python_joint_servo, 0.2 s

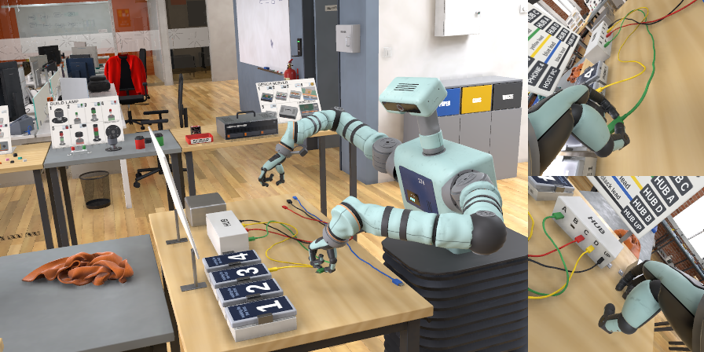R joints 93 104 -67 124 102 -75 71, 499 -328 131, 0 0 -100, 100 0 0, 15, tips 14 20 91, 14 59 92, 5 37 62. L joints 77 80 -55 105 124 -67 -1, 540 221 66, 0 0 -100, -51 86 0, 2, tips 14 -28 90, 15 -48 92, 5 -38 53. Torso joints 158. Base. Camera 1011 1408 696, -26 -93 -28, -96 28 -5
right.servo_j([1.617, 1.811, -1.172, 2.166, 1.786, -1.301, 1.233])
right.gripper.move(0.015)
right.move_thumb(0.014, 0.020, 0.091)
right.move_index(0.014, 0.059, 0.092)
right.move_middle(0.005, 0.037, 0.062)
left.servo_j([1.345, 1.391, -0.959, 1.828, 2.157, -1.172, -0.014])
left.gripper.move(0.002)
left.move_thumb(0.014, -0.028, 0.090)
left.move_index(0.015, -0.048, 0.092)
left.move_middle(0.005, -0.038, 0.053)
torso.move(0.158)
base.move(0.000, 0.000, 0.000)

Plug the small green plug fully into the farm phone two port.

right.move_thumb(0.014, 0.021, 0.091)
right.move_index(0.014, 0.059, 0.091)
left.servo_j([1.361, 1.337, -0.936, 1.743, 2.290, -1.284, -0.177])
left.gripper.move(0.000)
left.move_thumb(0.017, -0.045, 0.081)
left.move_index(0.019, -0.032, 0.081)
left.move_middle(0.005, -0.037, 0.053)
